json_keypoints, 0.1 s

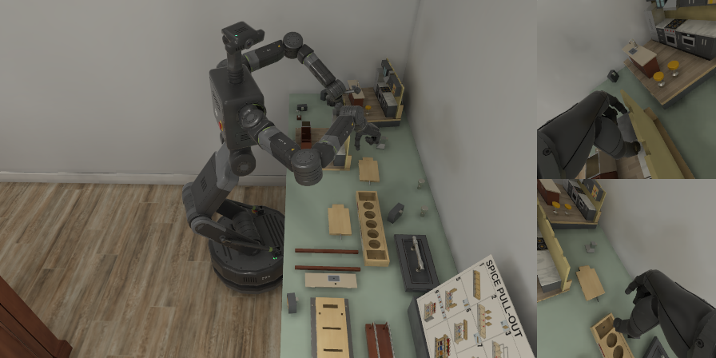R 440 -334 1071, 0 0 -100, 98 18 0, 34, tips 15 13 124, 15 80 125, 6 44 74, -10 40 66, -22 39 60. L 525 82 947, 8 -4 -100, -36 -93 0, 39, tips 15 -9 124, 15 -82 125, 6 -45 63, -10 -43 56, -22 -42 51. Base. Camera -299 -1438 2124, 20 69 -69, 95 -31 -3
{"right": {"points": [440.1, -333.9, 1190.8, 413.9, -338.7, 1070.8, 466.6, -329.2, 1070.9], "thumb": [15.2, 13.2, 124.1], "index": [15.3, 79.9, 125.4], "middle": [6.5, 43.6, 74.5], "ring": [-10.0, 40.1, 66.2], "little": [-21.5, 38.9, 59.7]}, "left": {"points": [515.4, 86.2, 1066.5, 514.2, 54.3, 947.1, 535.4, 109.7, 946.8], "thumb": [14.7, -9.0, 124.3], "index": [14.7, -81.7, 125.4], "middle": [6.5, -45.0, 62.9], "ring": [-10.0, -42.6, 55.9], "little": [-21.9, -41.5, 51.1]}, "base": [0.0, 0.0, 0.000]}

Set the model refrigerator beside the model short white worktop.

{"right": {"points": [439.8, -333.8, 1191.0, 413.8, -338.7, 1070.9, 466.5, -329.3, 1071.0], "thumb": [15.0, 12.6, 123.7], "index": [15.2, 79.6, 125.5], "middle": [6.5, 43.6, 73.9], "ring": [-10.1, 40.5, 66.4], "little": [-21.1, 38.7, 59.9]}, "left": {"points": [520.3, 98.6, 1092.6, 515.6, 64.1, 973.2, 540.9, 124.4, 972.7], "thumb": [14.8, -5.0, 124.3], "index": [14.7, -87.3, 125.3], "middle": [6.5, -43.4, 69.5], "ring": [-10.0, -39.9, 60.5], "little": [-22.0, -40.4, 54.7]}}
